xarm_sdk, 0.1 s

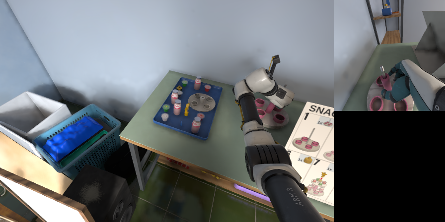R 560 -666 115, 45 -50 -74, -75 -66 -1, 28, tips 15 17 124, 15 77 126, 6 44 74, -10 41 65, -22 40 58. Base. Head -14 37. Camera 147 -34 575, 68 -19 -71, -24 -97 2
arm.set_servo_cartesian([559.9, -666.3, 115.3, -179.3, -42.6, -49.2])
arm.set_gripper_position(251)
arm.move_thumb(15.4, 16.8, 124.0)
arm.move_index(15.4, 76.6, 125.6)
arm.move_middle(6.3, 43.7, 74.2)
arm.move_ring(-10.2, 41.2, 64.7)
arm.move_little(-21.8, 39.7, 57.8)
base.move(0.0, 0.0, 0.0)
head.move(-14.1, 37.2)

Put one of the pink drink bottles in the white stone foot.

arm.set_servo_cartesian([559.8, -665.8, 116.2, -179.3, -42.6, -49.3])
arm.move_thumb(15.5, 17.0, 124.1)
arm.move_index(15.4, 76.5, 125.6)
arm.move_middle(6.3, 43.7, 74.3)
arm.move_ring(-10.2, 40.2, 66.0)
arm.move_little(-20.9, 39.8, 59.4)
head.move(-14.0, 37.2)
